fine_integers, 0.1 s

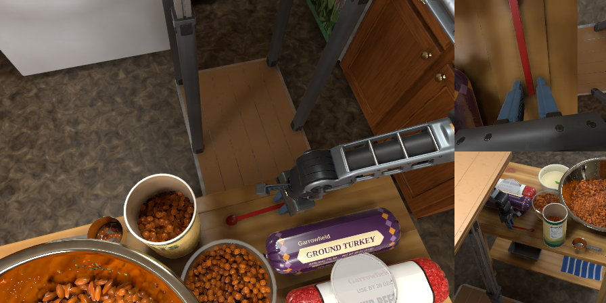R 577 -118 15, 1 -13 -99, -100 -5 0, 24. Camera 741 -337 838, -38 13 -92, 26 97 3
57655,-11847,1455,22075,-21037,1501,2400

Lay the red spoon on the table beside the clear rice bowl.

57655,-11860,1461,22085,-21051,1497,2792
